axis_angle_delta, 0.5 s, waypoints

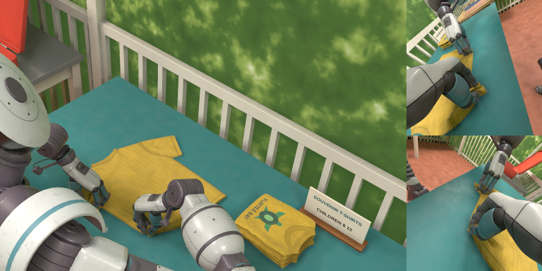R 488 -62 20, 0 0 -100, -12 99 0, 0, tips 23 50 151, 30 70 154, 6 70 153. L 429 156 19, -1 0 -100, -42 91 0, 15, tips 23 -45 149, 30 -78 152, 6 -84 153. Base. Camera -318 -859 1414, 60 45 -66, 65 -76 6

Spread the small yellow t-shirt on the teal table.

right position: 0.0 0.0 -0.4; rotation: -0.83 0.51 -0.22 0.2; thumb: 0.2 2.0 -0.8; index: -0.1 -1.4 -0.6; middle: 0.0 -0.6 -0.3
left position: 0.4 0.1 -0.4; rotation: 0.78 0.60 0.17 0.4; gripper: 1.8; thumb: -0.1 0.4 0.2; index: 0.0 0.1 0.1; middle: 0.0 0.4 0.1
